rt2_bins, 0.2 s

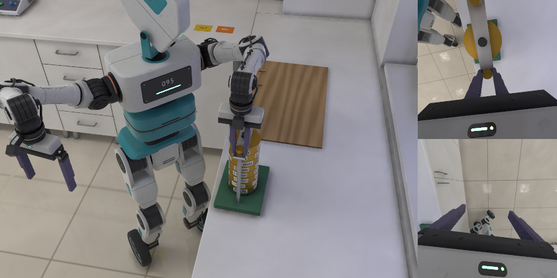R 398 -501 352, 0 0 -100, -79 -62 0, 128. L 536 51 290, 0 0 -100, 72 69 0, 28. Base. Camera 1349 -536 1265, -63 37 -68, 52 85 -3

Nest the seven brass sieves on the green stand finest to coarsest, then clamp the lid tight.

0 128 128 128 128 128 128 0 128 128 128 128 128 37 228 128 128 128
